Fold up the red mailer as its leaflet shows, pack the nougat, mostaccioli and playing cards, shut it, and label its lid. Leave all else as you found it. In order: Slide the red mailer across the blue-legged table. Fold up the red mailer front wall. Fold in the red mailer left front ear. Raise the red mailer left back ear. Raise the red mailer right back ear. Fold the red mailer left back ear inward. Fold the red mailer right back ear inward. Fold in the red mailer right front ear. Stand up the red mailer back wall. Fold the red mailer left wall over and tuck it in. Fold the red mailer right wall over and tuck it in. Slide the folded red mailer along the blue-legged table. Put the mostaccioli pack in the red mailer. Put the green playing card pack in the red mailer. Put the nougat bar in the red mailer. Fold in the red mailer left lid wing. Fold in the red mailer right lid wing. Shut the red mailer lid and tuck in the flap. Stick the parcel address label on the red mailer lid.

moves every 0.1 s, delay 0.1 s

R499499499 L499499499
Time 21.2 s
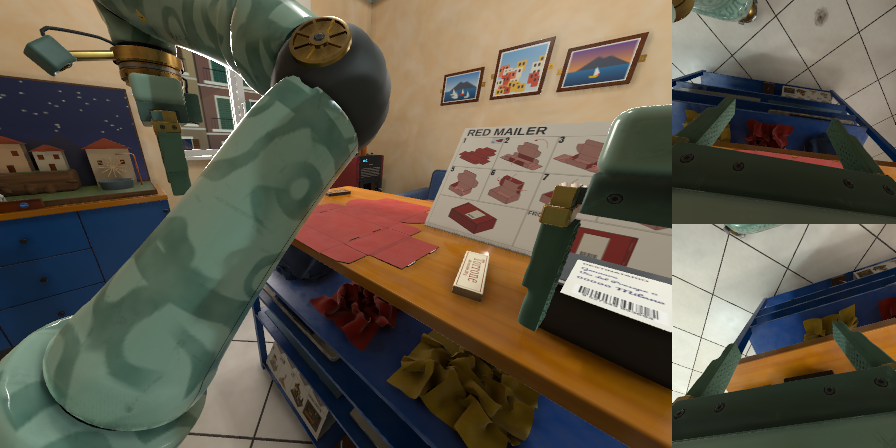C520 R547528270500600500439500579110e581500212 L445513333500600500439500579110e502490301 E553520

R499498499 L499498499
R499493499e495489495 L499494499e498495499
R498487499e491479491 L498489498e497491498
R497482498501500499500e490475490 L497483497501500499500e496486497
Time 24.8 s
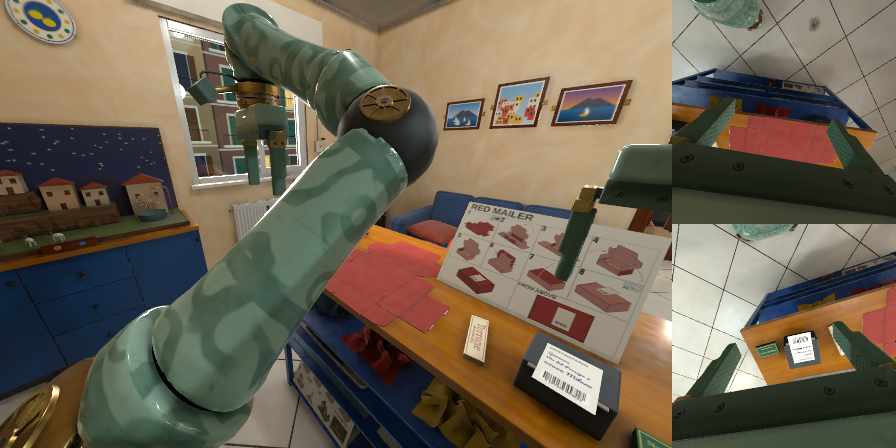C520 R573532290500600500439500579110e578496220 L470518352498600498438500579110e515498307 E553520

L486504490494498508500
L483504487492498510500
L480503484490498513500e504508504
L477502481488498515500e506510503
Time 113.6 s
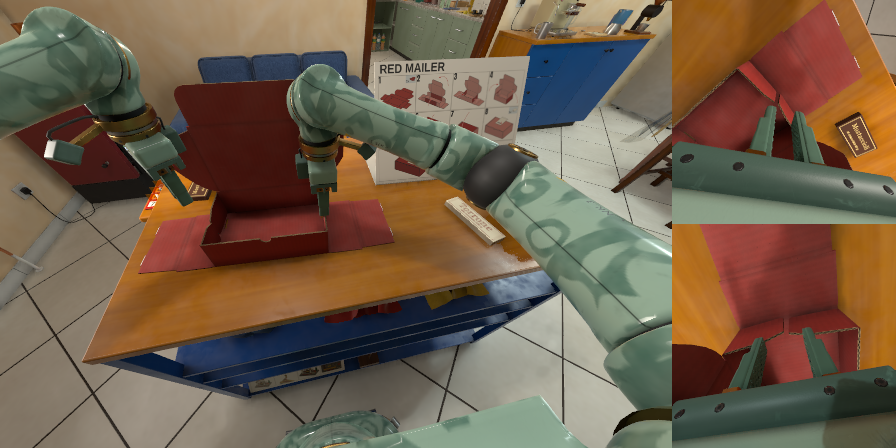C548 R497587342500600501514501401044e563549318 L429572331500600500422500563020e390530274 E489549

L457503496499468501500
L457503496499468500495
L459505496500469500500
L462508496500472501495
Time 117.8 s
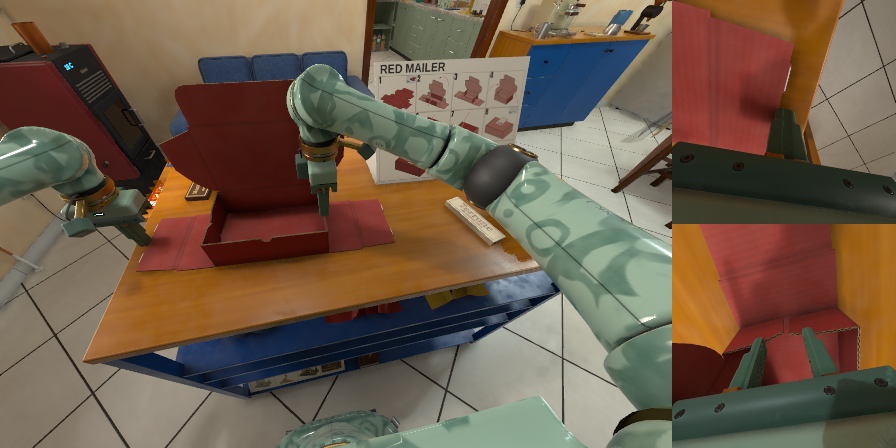C548 R497587342500600501514501401044e563549318 L397601328502600500401502486000e377541259 E489549

L504492503503500486500
L504490503503500485500
L505488503502500484500
L505488503502500483500
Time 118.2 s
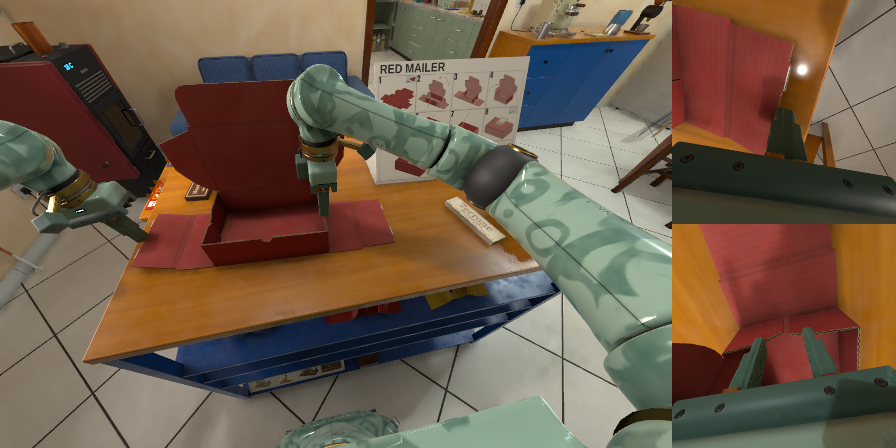C548 R497587342500600501514501401044e563549318 L398597328522597503404523486000e375542255 E489549

L507485503503499483500
L509481503503499484500
L511480503502500486500
L512481504502500488500
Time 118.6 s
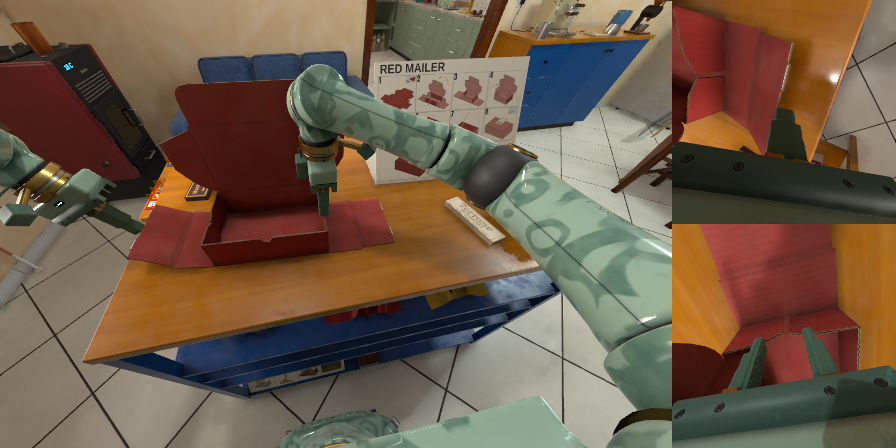C548 R497587342500600502514501401045e563549318 L401589328545589507412545487000e374542253 E489549

L514482504502500491500
L514484504501500494500
L508491502500500497500
hold
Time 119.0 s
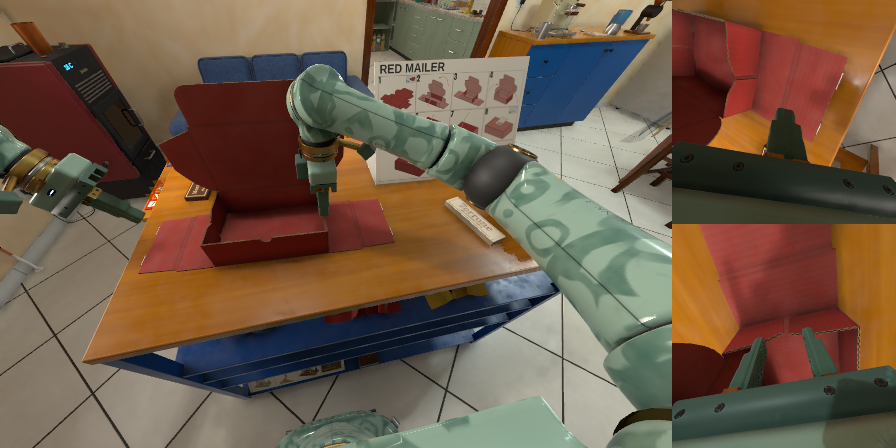C548 R497587342500600501514501401044e563549318 L406582329555583508418556488000e374541253 E489549

hold
hold
L488502500500500502500
L478505498499500505500
L482509498498500510500
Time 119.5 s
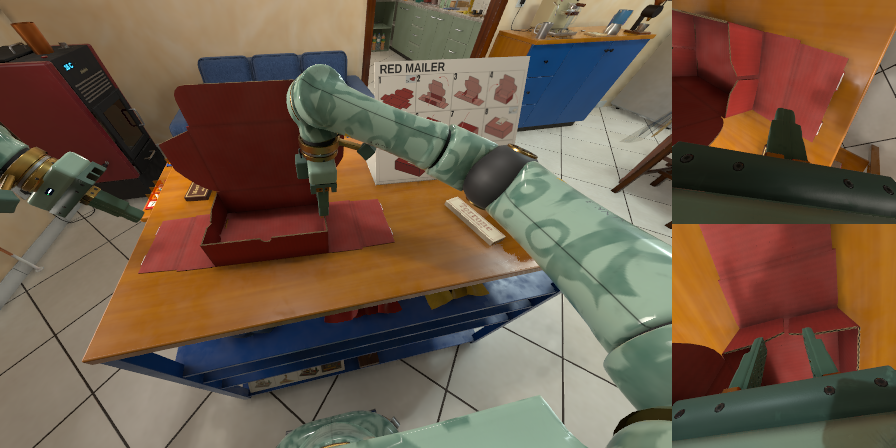C548 R497587342500600501514501401044e563549318 L404582329554584508417555488000e374541252 E489549

L489513500497500516500
L491516500496500522500
L491519500496500526500
L491523500495500528500
